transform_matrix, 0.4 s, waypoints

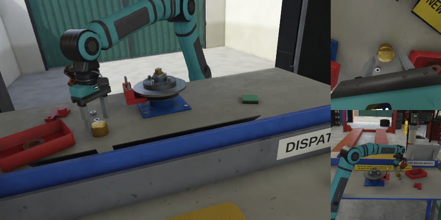R 472 -697 52, 0 0 -100, 50 -87 0, 62. Camera 1168 -785 371, -82 38 -42, 45 89 -8
matrix: 0.869 0.496 -0.001 0.472 0.496 -0.869 -0.003 -0.697 -0.002 0.002 -1.000 0.052; gripper: 0.062

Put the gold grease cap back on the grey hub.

matrix: 0.869 0.495 -0.002 0.471 0.495 -0.869 -0.002 -0.697 -0.002 0.001 -1.000 0.017
